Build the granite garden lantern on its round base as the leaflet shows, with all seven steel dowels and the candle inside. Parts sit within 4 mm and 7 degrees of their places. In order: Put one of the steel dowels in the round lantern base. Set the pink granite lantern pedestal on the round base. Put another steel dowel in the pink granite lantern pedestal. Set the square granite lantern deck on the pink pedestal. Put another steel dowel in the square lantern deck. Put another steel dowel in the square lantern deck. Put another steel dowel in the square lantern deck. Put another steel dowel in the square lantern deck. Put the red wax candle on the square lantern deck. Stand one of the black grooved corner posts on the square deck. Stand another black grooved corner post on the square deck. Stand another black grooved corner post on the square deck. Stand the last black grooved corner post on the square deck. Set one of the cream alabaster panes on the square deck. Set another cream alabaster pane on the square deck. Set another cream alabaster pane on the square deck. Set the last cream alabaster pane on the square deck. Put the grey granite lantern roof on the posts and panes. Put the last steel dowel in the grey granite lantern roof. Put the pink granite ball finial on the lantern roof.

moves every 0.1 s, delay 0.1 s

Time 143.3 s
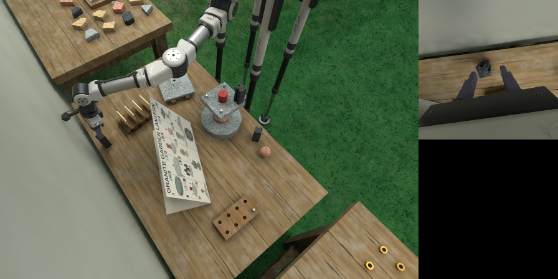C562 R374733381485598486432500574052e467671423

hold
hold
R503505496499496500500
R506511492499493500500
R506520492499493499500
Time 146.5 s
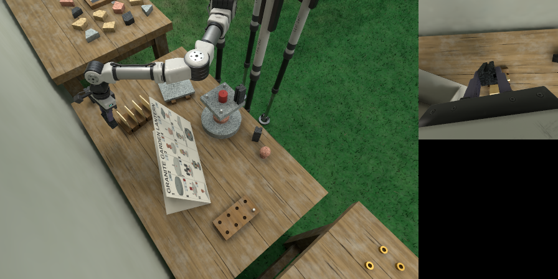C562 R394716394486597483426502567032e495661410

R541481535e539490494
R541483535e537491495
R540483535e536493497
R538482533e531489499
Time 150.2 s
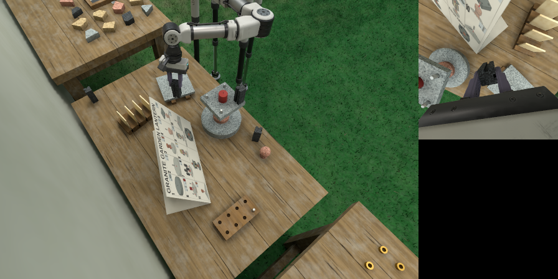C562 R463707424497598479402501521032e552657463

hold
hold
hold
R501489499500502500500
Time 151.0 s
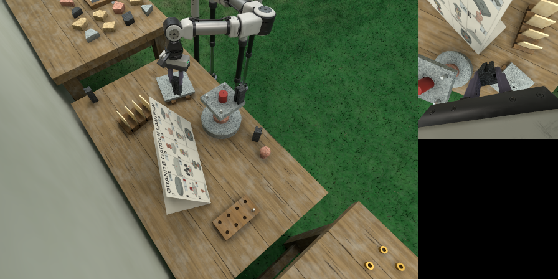C562 R465699423494598480406501533032e554655465

R514490490500520500500e511499508
R514492490500520500500
R515492491499520500500
R514492491499520500500
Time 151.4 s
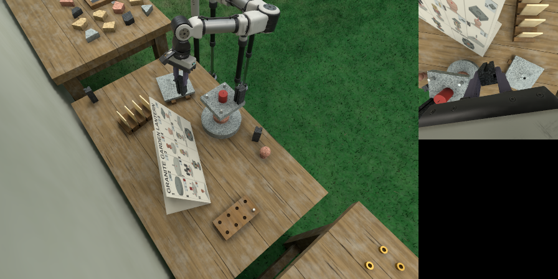C562 R471696419488598482418501558032e558656468

R515492490500520500500
R514493490500520500500e506501505
R515493491500520500500
R515492491499520500500
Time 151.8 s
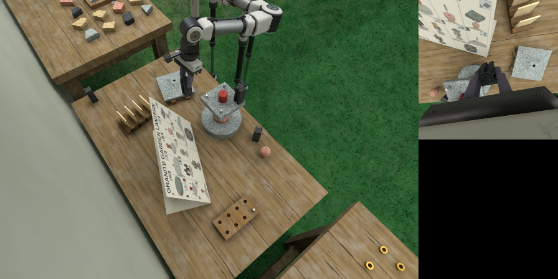C562 R477693415484598486438501578032e561657470

R515491491500521500500
R514492491500521500500
R514493491500520500500e500500500
R514493491499520500500e501497501
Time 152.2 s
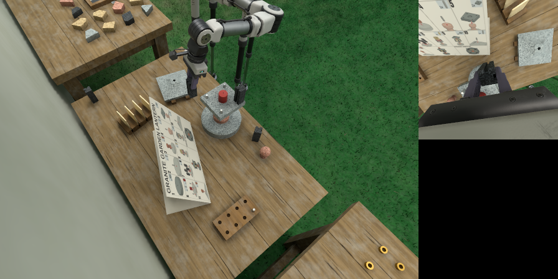C562 R483690411481598492462500593032e562658471

R515492491499520500500
R515492491500520500500
R515492491500520500500
R515492491500521499500
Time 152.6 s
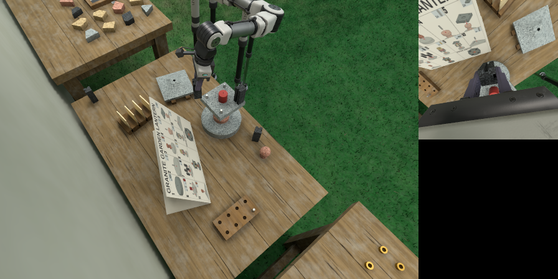C562 R489687408479598497489500599032e562658471

R515492491499521500500
R515493491500520500500e496495497
R516493491500520500500e498486500
R516492491499520499500e497481499
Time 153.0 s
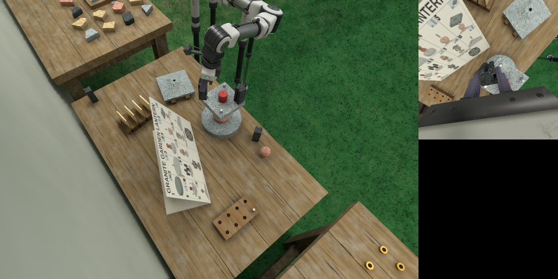C562 R495684404479598504518500598032e560656470

R516492491499520500500e496485498
R515492491500520500500e495481499
R515493491500520500500e493482497
R515492491499521500500e494483499
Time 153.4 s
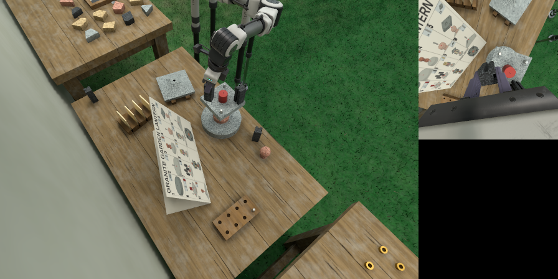C562 R501682400481598509544500590032e559649469

R515493492499521500500e493483498
R516496491500520499500e492487498
R516500491500520500500e492489497
R515511491500519500500e493494496
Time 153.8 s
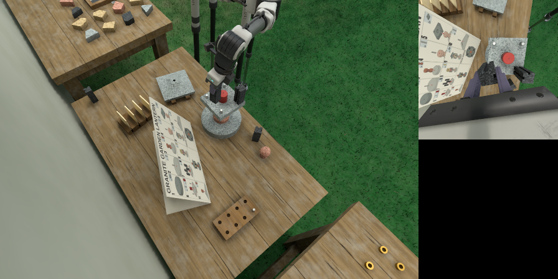C562 R507680397484598514568500573032e555644468

R513520492500516500500e496501497
R508522495500510500500
R504519498499505500500
R501512500
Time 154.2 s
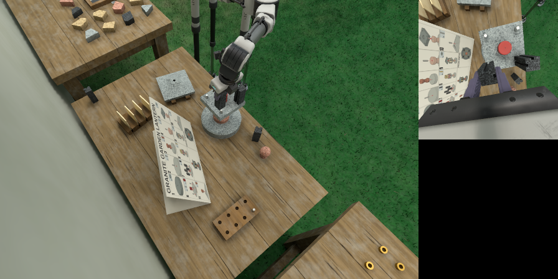C562 R511688394487598517579500561032e555646467

R501507500
hold
R500501500501500500500
hold
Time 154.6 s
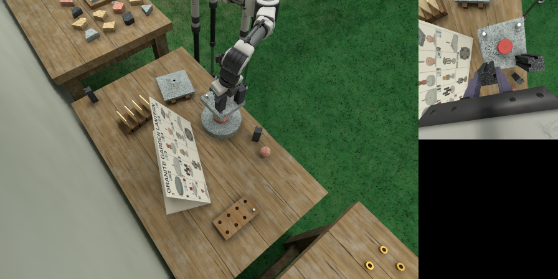C562 R511690394487598516579500561032e555647467

hold
hold
hold
hold
R501499500
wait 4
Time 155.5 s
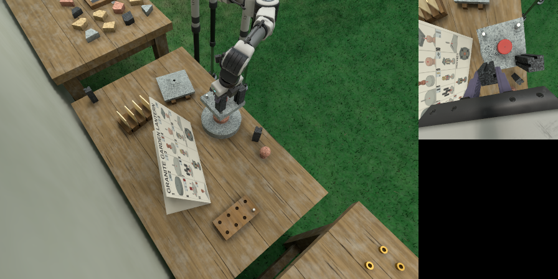C562 R511690394487598517579500561032e555647467

R502501500
R503503500500501500500
R503504500
R502504500
R502505500500500499500
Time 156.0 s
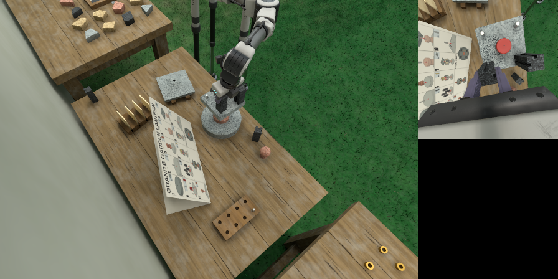C562 R512692394487598517580500560032e556648467

R502505500
R501505500
R500505500
R500505500
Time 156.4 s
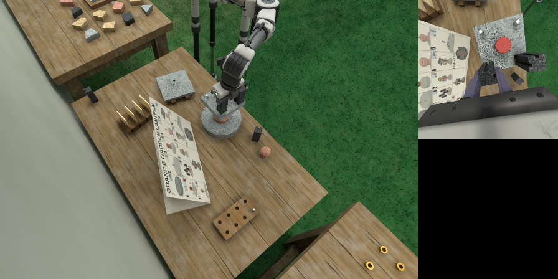C562 R513694394488598517580499560032e556649467

R500505500
R500505500
R500505500e501500501
R500505500e501500501
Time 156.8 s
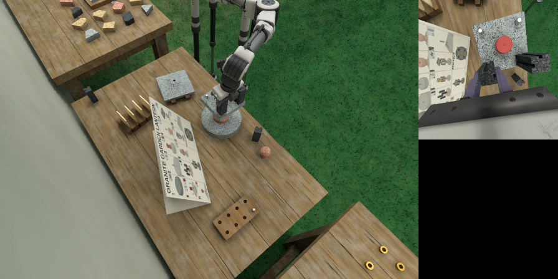C562 R513697394488598517580499560032e556650467

R500504500e500499500
R499505500
R500504500
R500503500
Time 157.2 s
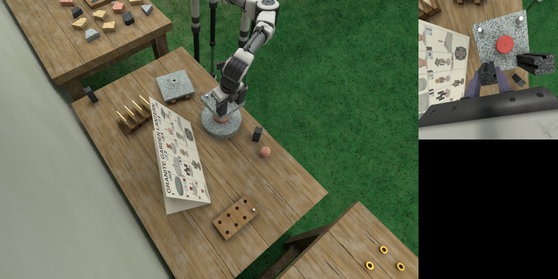C562 R513698394488598517580499560032e556650467

hold
R500500500
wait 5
R500500500500500500520
hold
hold
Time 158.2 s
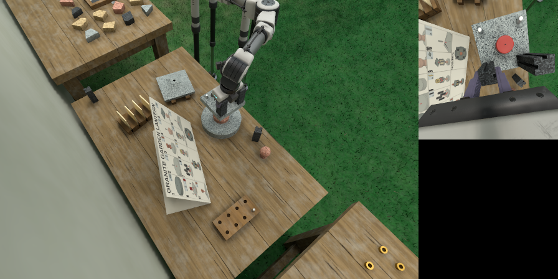C562 R513698394488598517580499560032e556650467

hold
hold
hold
R500496500
R500487500
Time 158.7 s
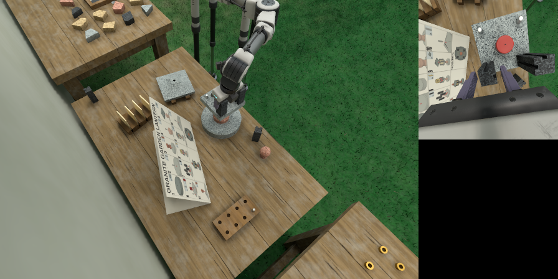C562 R513698394488598517580499560052e556650467

R495476501499501500500
R485467505499504500500
R472469509498508500500e491483497
R458484513497511500500e492488498
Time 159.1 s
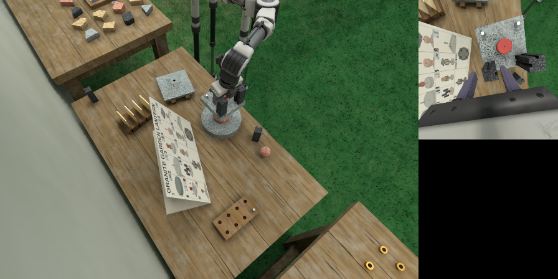C562 R509688396488598516582500558052e554645467

R450501516496514501500e492497495
R446511517496515501500e490506492
R446512517496515501500e487507490
R445512517496514501500e484505489
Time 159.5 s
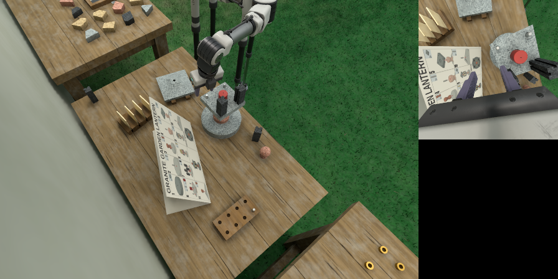C562 R489688402491599513591503541052e550645464

R445512518495514501500e483505489
R445513518495514501500e480505488
R445512517496514501500e476505487
R446512516496514501500e472503486
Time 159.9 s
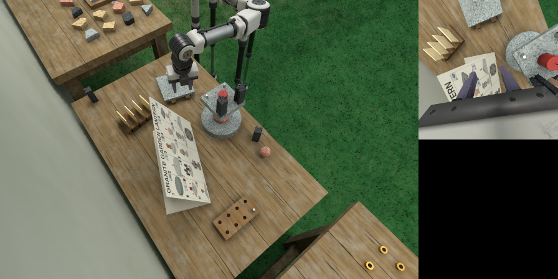C562 R467693409492599508597506522052e542647459

R446512517496515501500e471504487
R446513517495515501500e468504487
R445513517495514501500e465506487
R445512517495514501500e462504488
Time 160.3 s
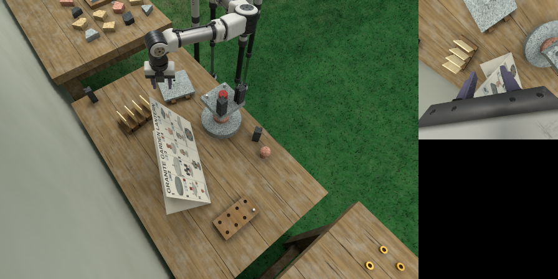C562 R446698416492600504600508501052e529649454

R445512517496514501500e461504490
R445512517496515501500e460503492
R445512517496514501500
R445512517495514501500
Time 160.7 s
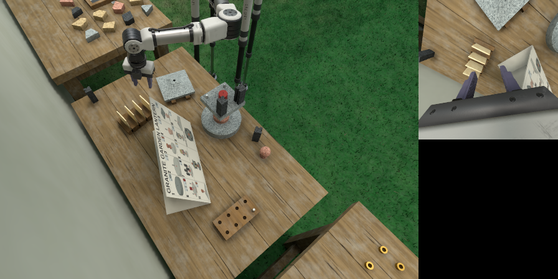C562 R423703422492600500598508481052e513650450

R446512517495514501500e455506497
R446512517495515501500e455503500
R445511517495515501500e452505502
R445512517495514501500e453505505
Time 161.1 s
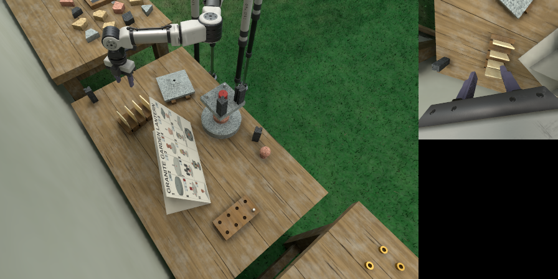C562 R402708429491599495592507461052e494653450

R444512517496514501500e451506508
R445512517495514501500e452506511
R445512517495515501500e451506514
R445513517495515501500
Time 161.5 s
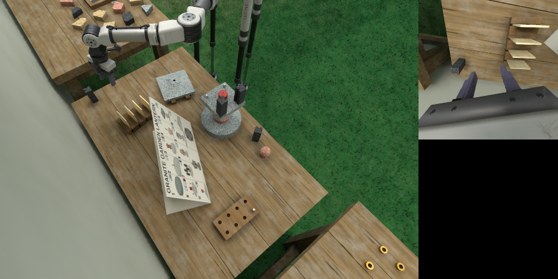C562 R380713436489599491582504443052e474655454

R445513517496514501500
R446515517496514501500
R450521515496513502500e454511525
R460531512496510502500
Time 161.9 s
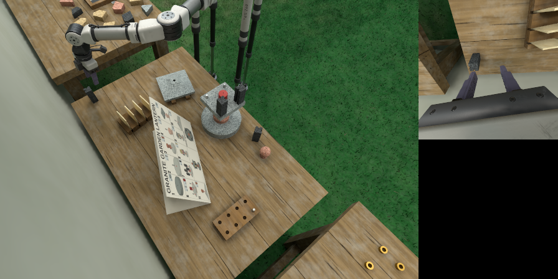C562 R358718443486598489569502428052e454660463

R474535507497506501500
R487531503
R496521500499501501500
R500511499
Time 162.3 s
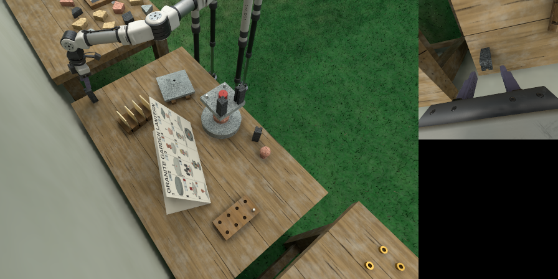C562 R348731446484598487563500423052e447666468

R500505499
R500503499
hold
R500501500
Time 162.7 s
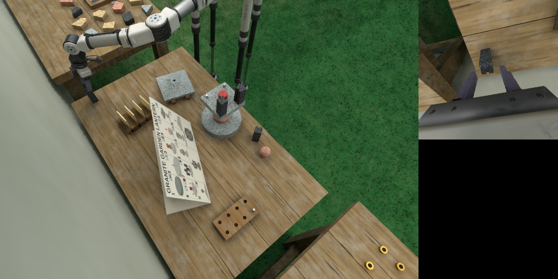C562 R348733446484598487563500422052e447667468

hold
hold
hold
R496506499500502499500
R493512498500503499500
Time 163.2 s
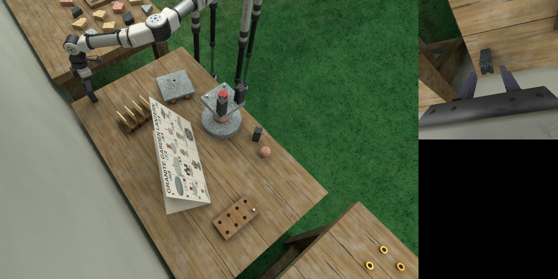C562 R348734446484598487562500422052e446667469

R492520499500503499500
R494523498500502500500
R497521499
R500515499
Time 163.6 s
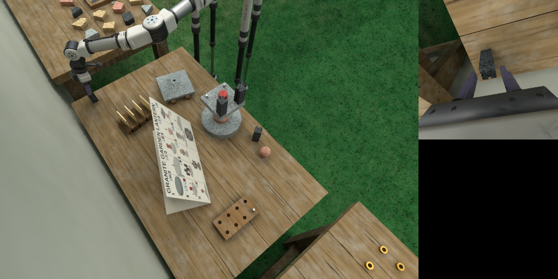C562 R345742445484598487560499420052e442672473

R500509500
R500505500e499499501
R500503500
R500501500
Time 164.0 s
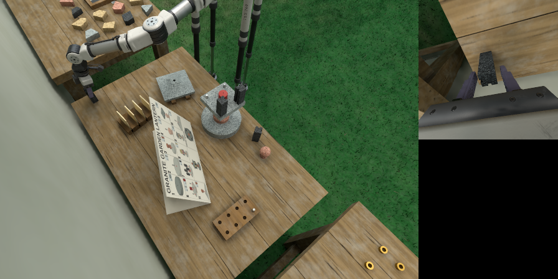C562 R345745445484598487560499420052e442673473

hold
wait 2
R500500500500500500460
R500500500500500500460
R500500500500500500460
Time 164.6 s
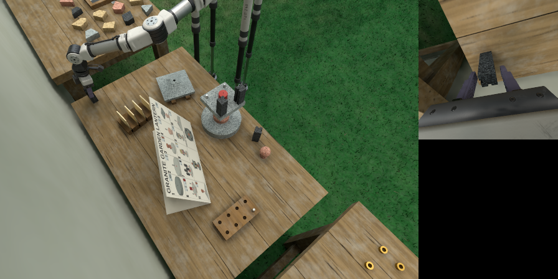C562 R346745445484598487560499420052e442673473

R500500500500500500460
R500500500500500500468
hold
R500498500
R501490500
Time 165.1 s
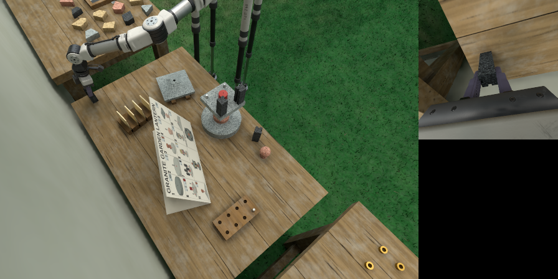C562 R346745445484598487560499420032e442673473

R503478500
R511465499500497500500
R523458497500494500500
R538462495500490500500e539474469
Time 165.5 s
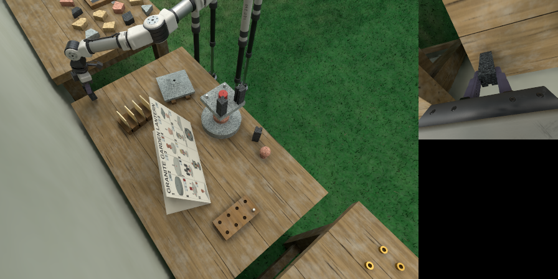C562 R348736445484598487562499421032e448667467

R549470495500488499500e548475469
R556478494500486499500
R557481494501485499500
R558481494501485500500
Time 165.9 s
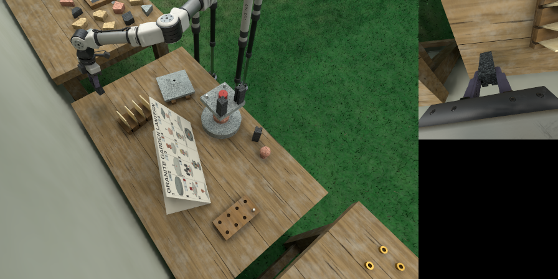C562 R367724443487598484574499433032e468659456

R558481495501485500500e551482484
R558481494500485499500
R558482494500484499500
R558482495501485499500
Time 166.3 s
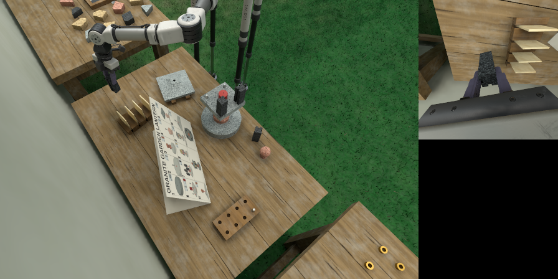C562 R390717440490598481586499449032e489653450

R558482495501485500500e552486497
R558481494500485500500e551483501
R558482494500484500500e551484504
R558482495501485499500e550487507
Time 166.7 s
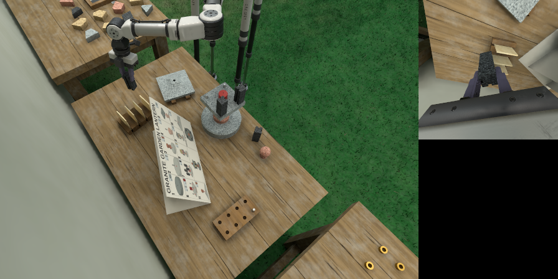C562 R413710438493598479595500468032e510647450

R558481494501485499500e550486510
R558481494500485500500e550488513
R558482495500484500500e550489516
R558482495500484500500e548489519
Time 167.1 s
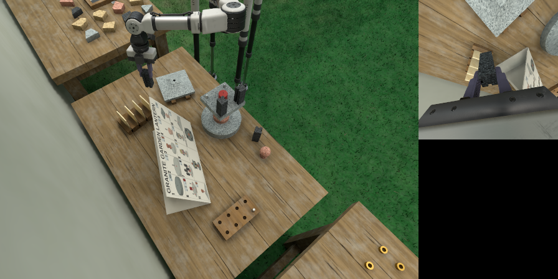C562 R435703436498598479599500489032e530642455

R557482495501485499500e547488522
R557481494500485499500e545490524
R558481494500485500500e544492527
R558482494500485500500e543493529
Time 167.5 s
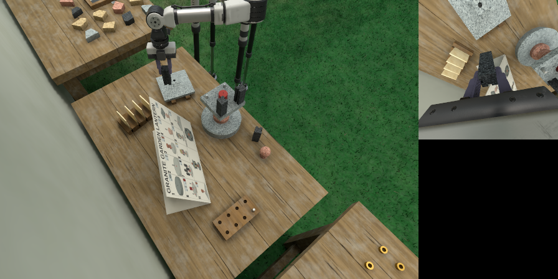C562 R458695434502598479600500509032e548639465

R558482495501485500500e540493531
R557481495500485500500e536493532
R556481495500485500500e534495533
R556481495500485499500e531493534
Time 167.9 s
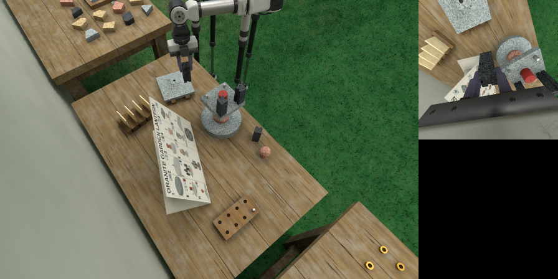C562 R481688431506598480595500530032e564636478

R557482495500485500500e528496534
R557482495500485500500e525495534
R556486495500485500500e523499532
R550500495500487499500e519504526
